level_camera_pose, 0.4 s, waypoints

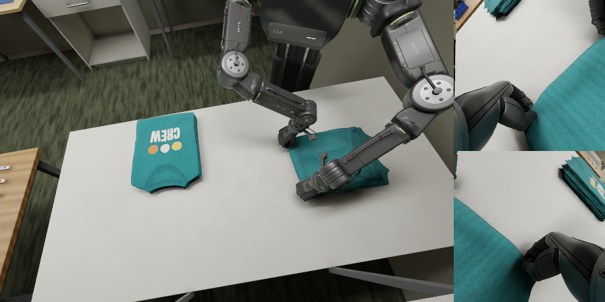R 207 799 419, 37 93 5, -92 37 -14, 0, tips 14 37 102, 18 50 106, 2 50 106, -11 43 102, -23 44 92. L 246 800 221, 37 93 5, 92 -37 13, 1, tips 14 -36 102, 17 -50 105, 3 -49 105, -11 -45 103, -24 -45 92. Base. Camera 815, -7 89 45, 100 8 0
R552700355537593505408537486000t500500500i500500500m500500500r500500500l500500500 L562700305537593505592463513001t500500500i500500500m500500500r500500500l500500500 B500500500

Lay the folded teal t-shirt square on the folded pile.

R552695355537593505408537486000t504531480i498475488m502486493r500499499 L562696305537593506592462514000t504468479i500523489m501510495l500499500
